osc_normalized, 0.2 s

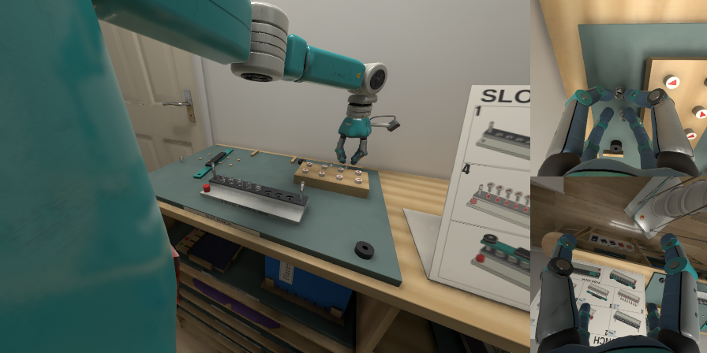R 384 -167 317, 0 0 -100, 0 100 0, 126, tips 0 -73 123, 72 0 123, 0 72 123, -72 0 123. L 629 341 63, 6 1 -100, -26 -97 -2, 24, tips 0 19 123, 19 0 123, 0 -19 123, -19 0 123. Base. Head 55 28. Camera 129 75 269, 51 72 -47, 82 -57 0

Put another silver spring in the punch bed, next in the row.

[0.000, 0.000, 0.000, 0.000, 0.000, 0.000, -1.00, 0.000, 0.000, 0.000, 0.000, 0.000, 0.000, 0.000, 0.000, 0.000, 0.000, 0.000, 0.000, 0.002, 0.000, -0.026, 0.000, 0.000, 0.000, 0.62, 0.000, 0.000, 0.000, 0.000, 0.000, 0.000, 0.000, 0.000, 0.000, 0.000, 0.000, 0.000, 0.000, 0.000, 0.000, 0.000, 0.000]
